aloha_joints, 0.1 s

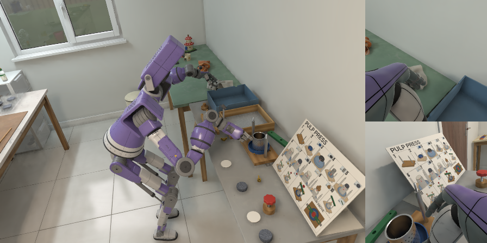R joints 67 31 -34 124 3 -99 111, 588 -159 135, 61 36 -71, 51 -86 0, 36, tips 15 12 125, 15 81 126, 6 44 73, -10 40 65. L joints -5 60 49 120 43 -66 92, 455 520 142, 60 -22 -76, -35 -94 0, 96, tips 15 12 123, 21 -106 124, 4 -106 125, -13 -107 122. Torso joints 353. Base. Camera 396 -1320 998, -10 84 -54, 99 4 -12
[-0.085, 1.054, 0.862, 2.100, 0.744, -1.152, 1.611, 1.00, 0.015, 0.012, 0.123, 0.021, -0.106, 0.124, 0.004, -0.106, 0.125, -0.013, -0.107, 0.122, 1.170, 0.536, -0.596, 2.157, 0.047, -1.722, 1.930, 0.37, 0.015, 0.012, 0.125, 0.015, 0.081, 0.126, 0.006, 0.044, 0.073, -0.010, 0.040, 0.065, 0.353, 0.000, 0.000, 0.000]

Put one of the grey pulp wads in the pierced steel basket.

[-0.086, 1.055, 0.862, 2.100, 0.744, -1.153, 1.611, 1.00, 0.015, 0.012, 0.123, 0.021, -0.106, 0.124, 0.004, -0.106, 0.125, -0.013, -0.107, 0.122, 1.013, 0.709, -0.466, 2.259, 0.137, -1.648, 1.947, 0.49, 0.015, 0.004, 0.125, 0.015, 0.088, 0.126, 0.006, 0.044, 0.075, -0.010, 0.041, 0.066, 0.353, 0.000, 0.000, 0.000]
